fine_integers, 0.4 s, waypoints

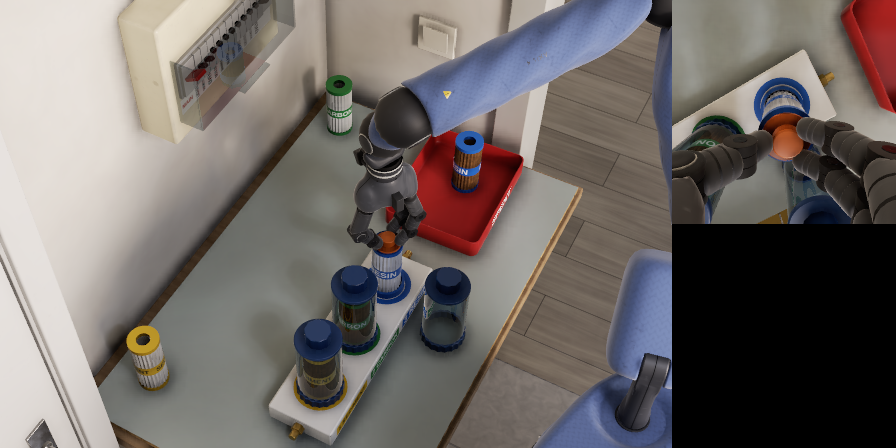R 628 -32 1052, 0 -5 -100, -8 -100 5, 17, tips 0 -21 176, 15 20 178, -15 19 178. Camera -287 648 2472, 54 -34 -77, -55 -84 -1
62844,-3178,105197,30892,-1294,78,1734,0,-2052,17614,1517,1979,17772,-1517,1887,17758

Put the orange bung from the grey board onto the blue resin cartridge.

62880,-3155,105797,30896,-1219,63,3724,0,-3280,17615,1517,3318,17778,-1517,3253,17756
